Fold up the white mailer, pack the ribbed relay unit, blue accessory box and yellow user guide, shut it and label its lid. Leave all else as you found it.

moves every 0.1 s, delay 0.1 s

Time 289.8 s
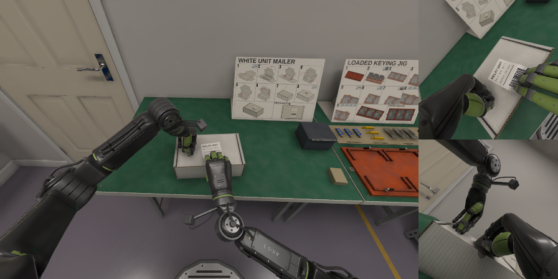C547 R505621339485549586491413548000t515541624i521554625m504551625r488551622l472550609e582629250 L488624349499596474466475409000t515459624i521449625m504450625r488449622l472447609e422596296 E500547

R500495504
R500495504499500500500
R500495504499500500500i499494498m500499500r500496498
R500494505499500500500
R499493504499500500500t500506497r499500500
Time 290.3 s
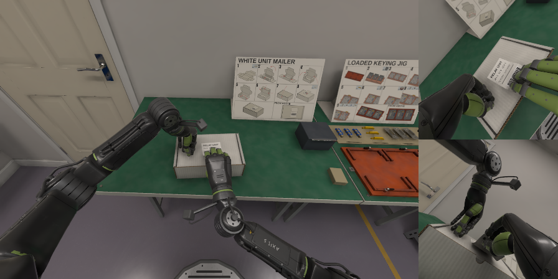C547 R505619341485551585491414550000t515542624i521554625m504552625r488548620l472550609e581629252 L488624349499596474466475409000t514459624i521449625m504450625r488449622l472447609e422596296 E500547

R499494502498500500500i500495498m501497498r500502501
R500494501498500500500r500501501
R500494502t500507498
R500494502499500500500
R500494502498500500500 Lt501496499
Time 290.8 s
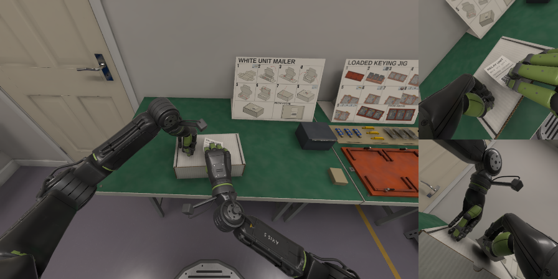C547 R505616343485554583490416553000t515541624i521553625m504552625r488549621l472550609e580629254 L488624349499596474466475409000t514459624i521449625m504450625r488449622l472447609e422596296 E500547

R500493502
R500494502499500500500t500505498i500497499m500498499
hold
Lt501497499
hold
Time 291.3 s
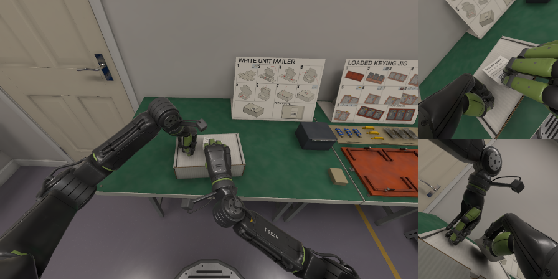C547 R505614344485556582490417555000t515541624i521553625m504552625r488549621l472550609e580629256 L488624349499596474466475409000t515459624i521449625m504450625r488449622l472447609e422596296 E500547

hold
R500491502498500499500
R500484506497499499500
R500485511498499500500
R501491514499500500500
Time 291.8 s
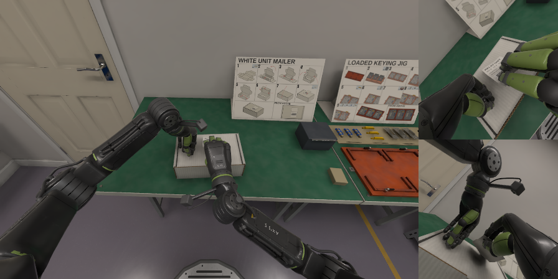C547 R505610346485558580489418557000t515541624i521553625m504552625r488549621l472550609e579628260 L488624349499596474466475409000t515459624i521449625m504450625r488449622l472447609e422596296 E500547

R501497514e499496514
R501500511501500500500
R501506502504500500500
R501510492506500501500
R501513488506500501500t500506498m500497498
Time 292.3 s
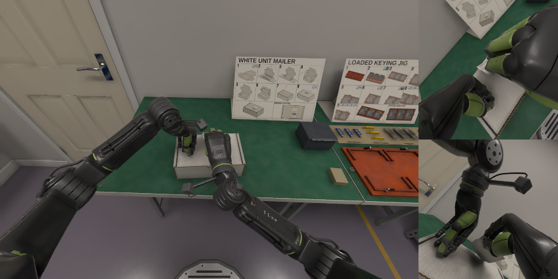C547 R505611350485556582490417555000t515541624i521553625m504552625r488549621l472550609e579628260 L488623349499596474466475409000t515459624i521449625m504450625r488449622l472447609e422596295 E500547

R501513489506500501500
R500514491506500501500i499496498
R500514492505500501500t500505499i499496499m500497499
R500511494503500501500i499497499
R500510495
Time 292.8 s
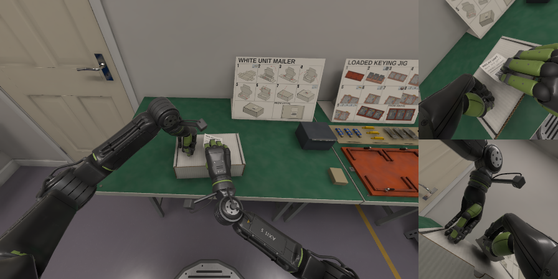C547 R505618346484547587491412546000t515541624i521553625m504552625r488549621l472550609e580629253 L488623349499596474466475409000t515459624i521449625m504450625r488449622l472447609e422596296 E500547

R501510496501500500500e503499498
R501509496501500500500e503499499
R501505497 L500499499
hold
R500499499
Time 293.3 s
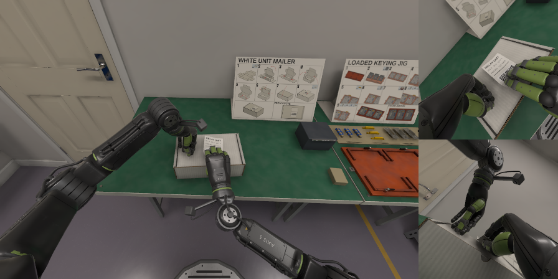C547 R505622344484546587492411545000t515541624i520553625m504552625r488549621l472550609e581629252 L488624349499596474466475409000t515459624i521449625m504450625r488449622l472447609e422596296 E500547

hold
hold
Lt501496499
R501499500
hold
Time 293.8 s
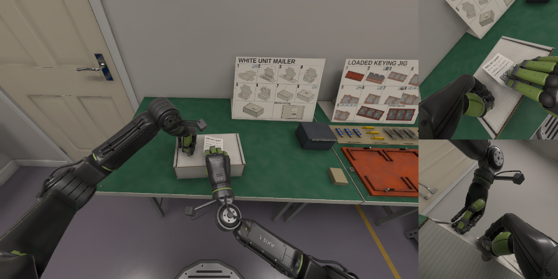C547 R505622344484546587491411545000t515541624i520553625m504552625r488549621l472550609e581629252 L488624349499596474466475409000t515459624i521449625m504450625r488449622l472447609e422596296 E500547

hold
hold
R501499499501499500500 L502495501
R502499499501498500500 L503491502
R502499499500497500500 L504489502
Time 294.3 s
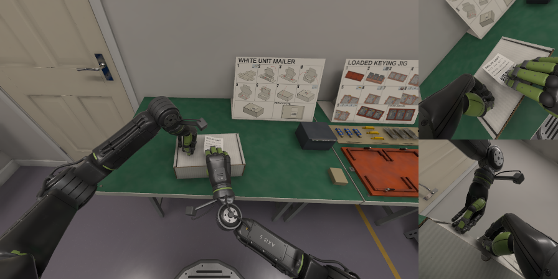C547 R506622345483545588491411544000t515541624i520553625m504552625r488549621l472550609e582629252 L488622350499596474466475409000t515459624i521449625m504450625r488449622l472447609e423595297 E500547

R502499499500497500500 L504490502
R502499499500497500500 L504490502
R502499499500497500500 L504490503t500497499
R501499499500497500500 L504489503500499500500
R501499499500498500500 L507490504
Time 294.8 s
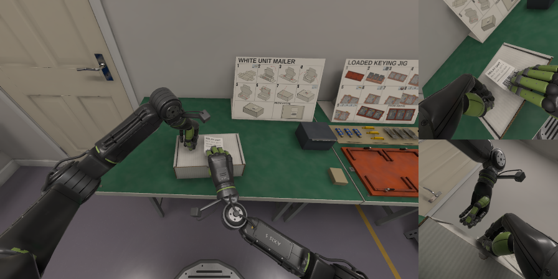C547 R506622345478546586488411544000t515541624i520554625m504552625r488549621l472550609e585628253 L490617352499596474466475409000t514459624i521449625m504450625r488449622l472447609e425592299 E500547

R501499499 L525492510t501497499
R501499499500499500500 L543495517e539487518
L547501516e541488516
L540506512
L532511506
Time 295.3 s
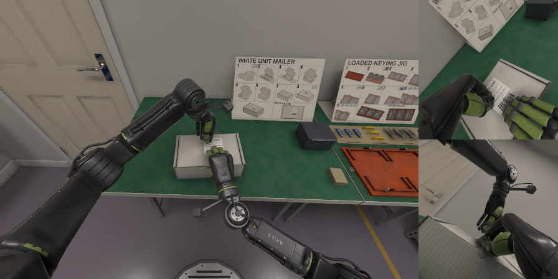C547 R506623344477546586488411544000t515541624i520554625m504552625r488549621l472550609e586627253 L509617359499596473466474409000t515459624i521449625m504450625r488449622l472447609e442587306 E500547

L525511502
L513507500
L504502499
hold
Lt501496499
hold
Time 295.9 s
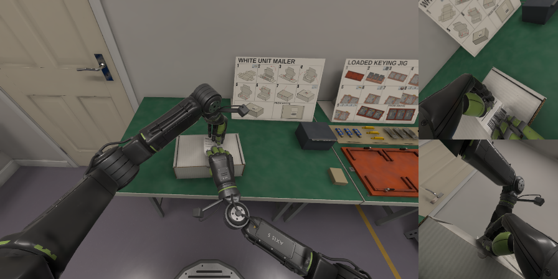C547 R506623344477546586488411544000t515541624i520553625m504552625r488549621l472550609e586627253 L516620360499596473466475409000t515459624i521449625m504450625r488449622l472447609e448588307 E500547

L499499499
L498499499
R499499499
Lt501497499
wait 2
L500502499
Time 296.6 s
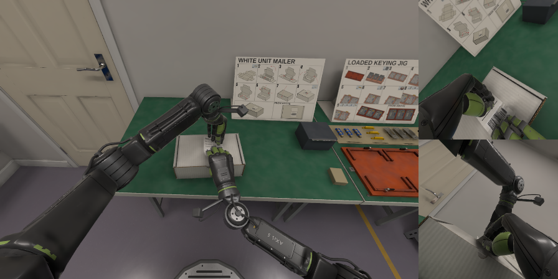C547 R506623344477546586488411544000t515541624i520553625m504552625r488549621l472550609e586628253 L516620360499596474466475409000t515459624i521449625m504450625r488449622l472447609e448588307 E500547

L500508499
L500512498
L499513498
L499512498
L498510497
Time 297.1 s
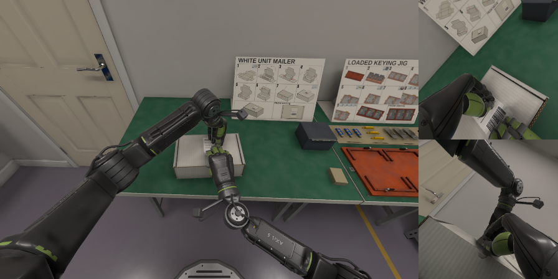C547 R506623345477546586488411544000t515541624i520554625m504552625r488549621l472550609e586628253 L516624360500597474466476409000t514460624i521452624m504452624r488451621l472447609e448590306 E500547

Rt500507498i500495499 L498508497i500499501
Rt500508497i500495498r500499499 L498507497
Ri500494498m500497499 L498506497t501496499
Rt500509497l500499500
Lt501496498i501498500
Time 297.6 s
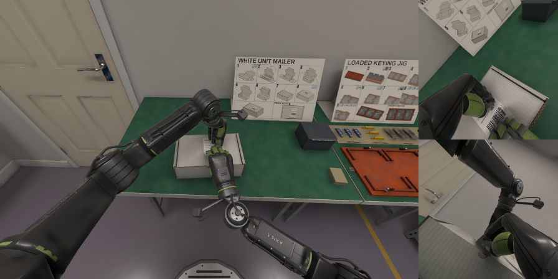C547 R506623345477546586488411544000t515540624i521553625m504551625r488549621l472550609e586628253 L516624360500597474466476409000t514461624i521453625m504452624r488451621l472447609e448590306 E500547

Rt500510497 L498505497
L498505500
Ri500494498 L498505504i500498501
L497504508
L497504510
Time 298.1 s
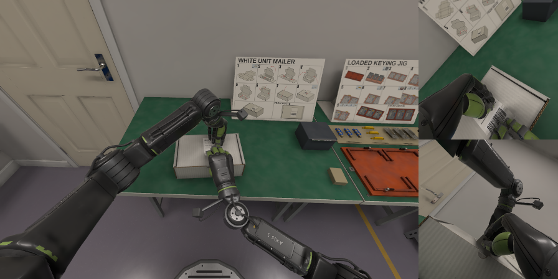C547 R506623345477546586487411544000t515540625i521553625m504551625r488549621l472549610e586628253 L516624362499597474466475409000t514462624i521453624m504453624r488452620l472447609e449589307 E500547

L497504511
L498504511t501496499i501496501
L496504508
L492505504
L488505501t500496499
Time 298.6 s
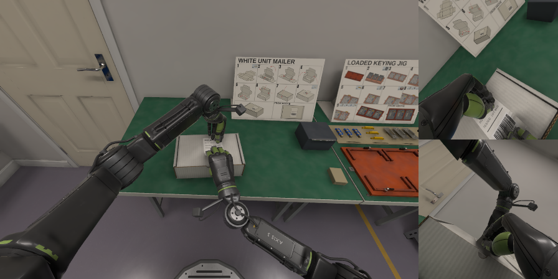C547 R506623345477546586487411544000t515540625i521553625m504551625r488549621l472549610e586628253 L515624367499596474466475409000t514462624i521453624m504453623r488452620l472447609e450587308 E500547

L486505499
L485505498i500497501
L485506498
L486506498
L486506497
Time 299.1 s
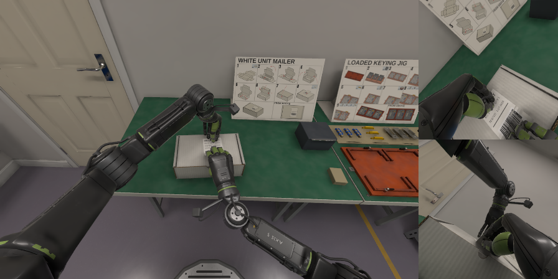C547 R506623345477546586487411544000t516540625i521553625m504551625r488549621l472549610e586628253 L510624367500597474466476409000t514461624i521452624m504453623r488450621l472447609e446588307 E500547

L488506497
L492506498
Rt498511496 Lt501497499
hold
hold
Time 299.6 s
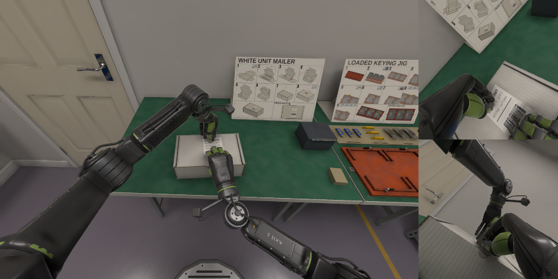C547 R506623345477546586487411544000t516540625i521552625m504550625r488549621l472549610e586628253 L508624366500597474466476409000t514461624i521452624m504452624r488450621l472447609e444589306 E500547

L496506496
L496506491
L497506486499500501500
L499507484499501501500
Rm500499500l501499499 L500506484
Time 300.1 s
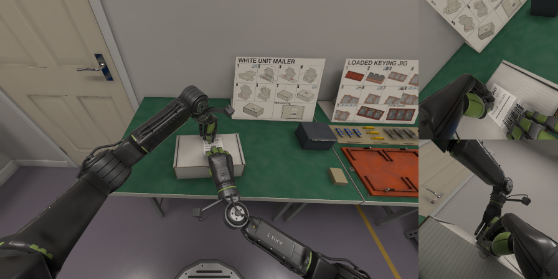C547 R506623344477546586487411544000t515540625i521552625m504550625r488549621l472549610e586628253 L507624363500597475466476409000t514461623i521451624m504452624r488449621l472447609e442590305 E500547

L500506484499501501500
L500506487
Lt501497499
L499506495499500501500i500499501
hold
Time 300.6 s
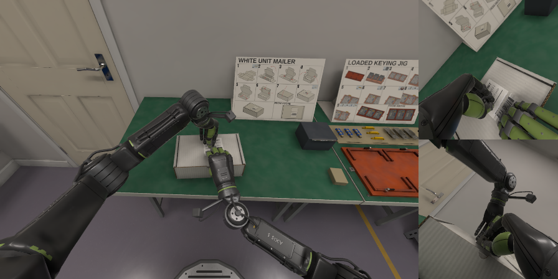C547 R506623345477546586487411544000t515540625i521552625m504550625r488549621l473550609e586628253 L508624359499597475465476409000t514461623i521451624m504452624r488449622l472447609e441592304 E500547

hold
hold
R500497499t499506498i499497499l500499500
R500496500t500499500i500499500m500499500r500499500l500501500
R500495500t500498500i500502500m500502500r500502500l500502500 Li501498501
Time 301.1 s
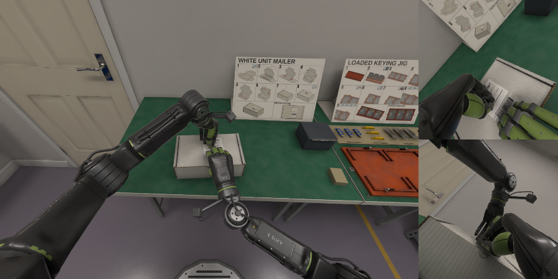C547 R506623345477546586487411544000t515539625i521553625m504550625r488549621l472550609e586628253 L508624359499597475465476409000t514461623i521452624m504452624r488449622l472447609e441592304 E500547

R500496500t500496500i501505500m500505500r500505500l499506501
R500497500t499492499i500512500m500513500r500513501l499513501
R500497500t499492499i500508500l500511500
R500497500t499494499m500507500l501506499
R500497501r500503500l501504499
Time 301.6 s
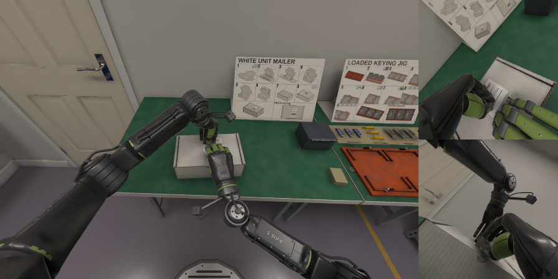C547 R506621345477546586488411544018t516529625i521562625m504562625r488561622l472562610e586627254 L508624359499597475465476409000t514461623i522452624m504452624r488449622l472447609e441592304 E500547

Rt499499499l500503500
Rt498500499
Rt498501500
Rt498502500 Lt500497499
R500499498t498503500 Li500497501
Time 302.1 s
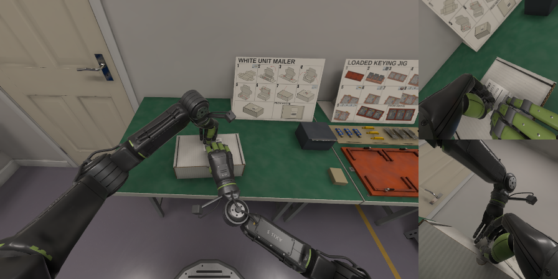C547 R506621346477546586488411544020t515528624i521562625m504563625r487563622l473565609e585627254 L508624359499597475465476409000t514461623i522452624m504452624r488449622l472447609e441592304 E500547

R500499496
R500499494
R499499493t499503500
R500498500t499504500 L500499499500500500500
hold
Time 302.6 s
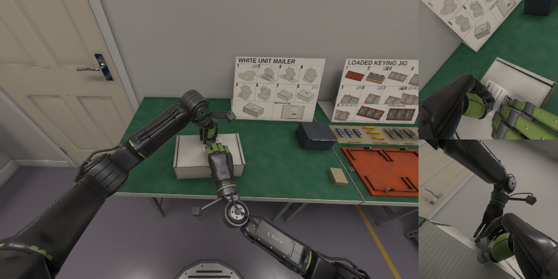C547 R506621344477546586488411544019t514529625i521562625m504563625r487563622l473565609e585628253 L508624359499597475465476409000t513462623i521452624m504452624r488449622l472447609e441592304 E500547

Rt500503499
Lt501497499
Rt500501500
Li500499500
Rt500499500 L499501498
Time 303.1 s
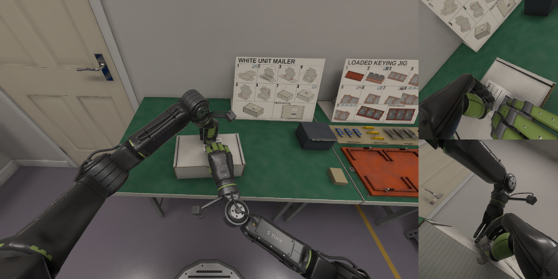C547 R506621345477546586488411544015t515532624i521562625m504563625r487563622l473565609e585628254 L508623359499597475465476409000t514461623i521451625m504451624r488449622l472447609e441592304 E500547

L500503498
L500505498
L500506497t501497500
L500507496
L501507495t501496499
